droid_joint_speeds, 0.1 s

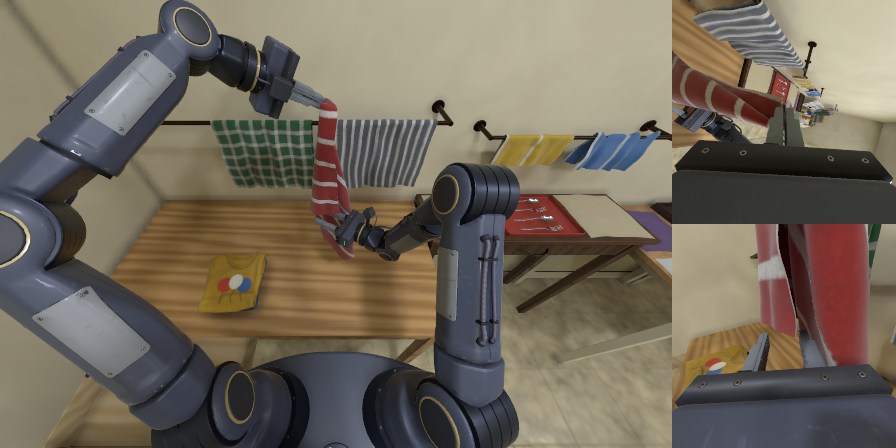R joints -17 50 -16 112 -58 -71 13, 532 39 1080, 50 87 0, 87 -50 1, 39. L joints 17 25 58 63 -7 61 51, 548 41 1416, 43 -75 -50, 17 -48 86, 2. Torso joints 585. Base. Head 0 49. Camera 52 1 1597, 66 0 -75, 0 -100 0

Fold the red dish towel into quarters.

[0.00, 0.00, 0.00, 0.00, 0.00, 0.00, 0.00, 0.64, 0.00, 0.00, 0.00, 0.00, 0.00, 0.00, 0.00, 0.99, 0.000, 0.000, 0.000, 0.00, 0.00, 0.00]
